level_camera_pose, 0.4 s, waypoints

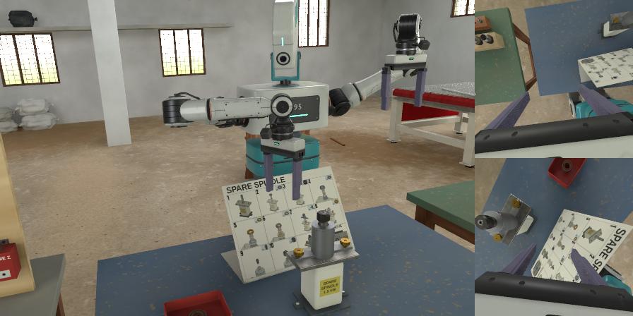R 120 421 1039, 0 100 0, -69 0 72, 90. L 550 212 1264, 0 100 0, -94 0 -33, 128. Base. Camera 689, -1 29 96, 100 4 0
R530605510500600500431500572090 L637553566500600500406500467128 B500500500

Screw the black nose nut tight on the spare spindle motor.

done
